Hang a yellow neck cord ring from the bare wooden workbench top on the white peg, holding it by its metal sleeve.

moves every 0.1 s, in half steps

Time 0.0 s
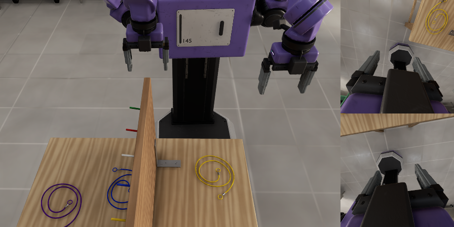C547 R479638423500600500400500498094e420580482 L567634393500600500400500497094e586568474

R500500500500500500493
R521504479496498500500e508504474
R551510445487498500487e522510434
R581518415482496500500e543508409
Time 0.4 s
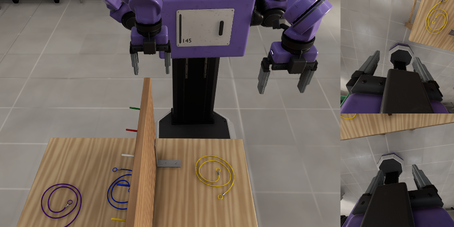C547 R484639418500600495400500497080e421580478 L567634393500600500400500498094e586569474

R594520400479496499490e562502408
R596522399479496499500e578496418
R595520402479496499489e585498426
R595522402481496498500e588506429
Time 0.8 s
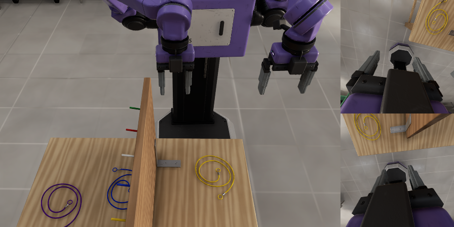C547 R500643400500599485400499494059e434580462 L567634393500600500400500497094e586568474

R594524400483496497485e592514432
R593526398484498499500e592522434
R592528401486498498490e594530437
R590532401488500497500e597542438
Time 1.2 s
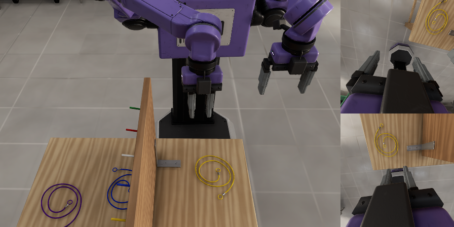C547 R517648382500597477400499493034e451584450 L568634393500600500400500497094e586568474

R586538401488500497500e597552443
R576548404
R563562410492500497500
R542578427
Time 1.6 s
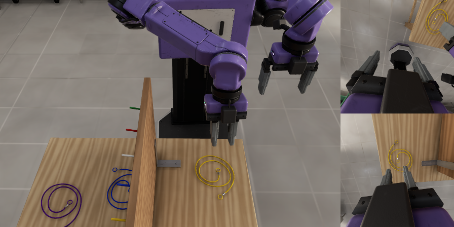C547 R530657365501596473400499493034e468594440 L568634393500600500400500497094e586568474

R522588445495502498500
R506580466
R498562481
R494538492e491518491
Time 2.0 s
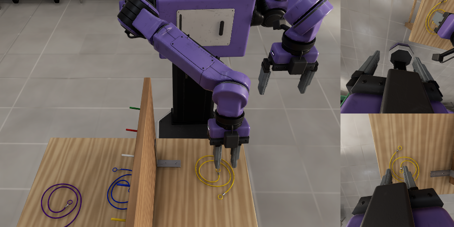C547 R531670359501596472400500494034e474603435 L567634393500600500400500498094e586568474

hold
hold
hold
hold
R496516497500500500491
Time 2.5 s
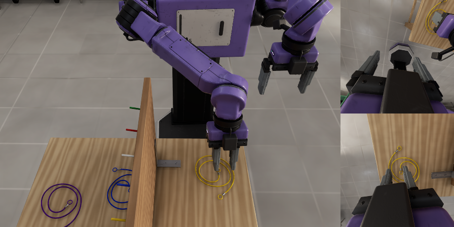C547 R531672359501596471400500494034e473605434 L568634393500600500400500498094e586569474

R493532495500500500486
R490544494
R492540493
R494532496
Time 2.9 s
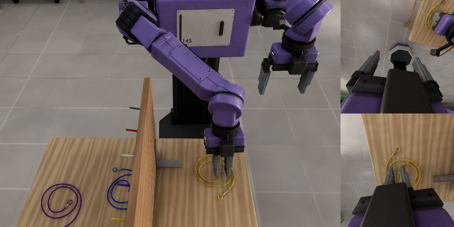C547 R529678358501596471400500494020e473607433 L567634393500600500400500498094e586569474

R496524497
R497516499
R500510500
hold
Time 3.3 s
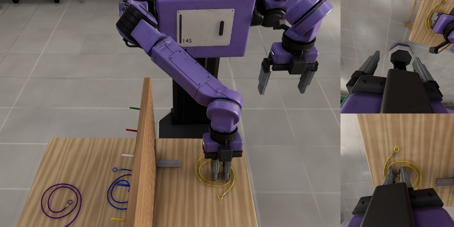C547 R529681357501596471400500494020e473608433 L568634393500600500400500498094e586569474

hold
hold
R500502500500498500481
hold
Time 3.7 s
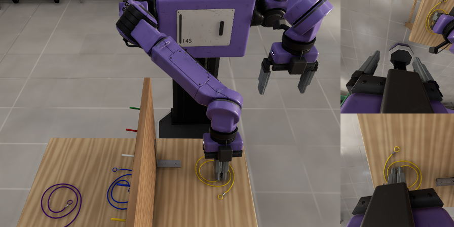C547 R529681357502596471400500494003e473608433 L568634393500600500400500498094e586569474

hold
hold
hold
hold
R498464501501502493500
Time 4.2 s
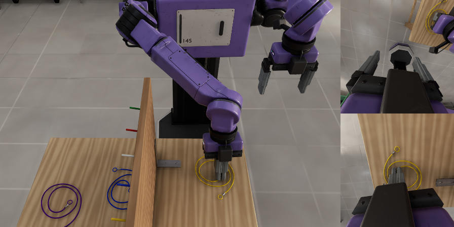C547 R529681358502596471400500493003e473608433 L568634393500600500400500497094e586569474

R497424504503504488500
R495384504505508478500e458460514
R492374511509510473500e453464513
R488368512512514470500e452466516
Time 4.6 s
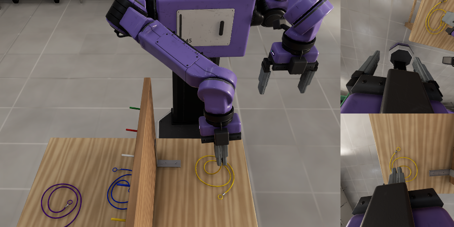C547 R528662359513596474401514499003e466602435 L568634393500600500400500498094e586569474

R485368516515518471500e458464520
R483368524517520470500e461464521
R480368532519522471500e461464525
R472372540519526471500e456464528
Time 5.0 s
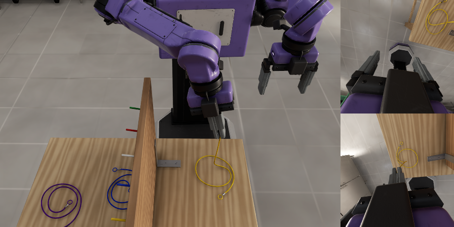C547 R525639363528594480406531513003e459595439 L568634393500600500400500498094e586569474

R467376547520528473500
R458384556522530472500
R451392564523530474500
R439406571523532474500
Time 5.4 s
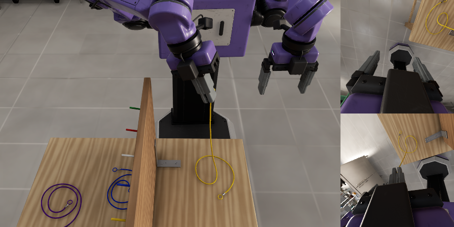C547 R517618373541590485417543534003e449588446 L568634393500600500400500498094e586569474

R428418577524532475500
R415434576524534475500e399488566
R405448574524534475500e393502569
R393466564522534476500e391516570
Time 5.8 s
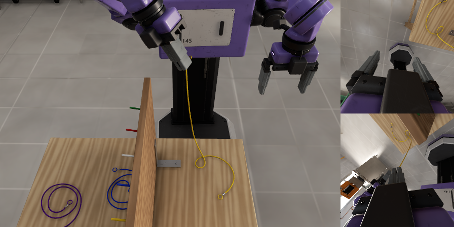C547 R502606387552584487434550556003e431585458 L568634393500600500400500498094e586569474

R383482552522534476500e396528570
R376498533520534477500e404542564
R374510514519536475500e413552555
R376522491519536475500e429556541
